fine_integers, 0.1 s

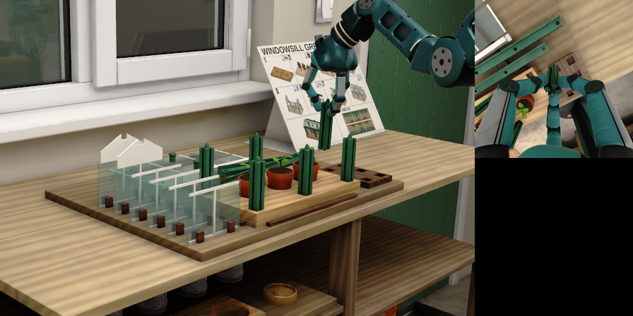R 404 -487 1076, 5 -21 -98, -98 18 -9, 18, tips 0 -19 152, 13 7 150, -16 9 151. Base. Camera 534 1150 1380, 4 -97 -25, -100 -5 3
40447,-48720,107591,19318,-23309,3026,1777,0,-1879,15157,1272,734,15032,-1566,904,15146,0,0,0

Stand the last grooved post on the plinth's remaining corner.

44120,-45307,107399,19063,-22987,3779,226,0,-1084,14762,820,504,14799,-669,206,14650,16,0,-2
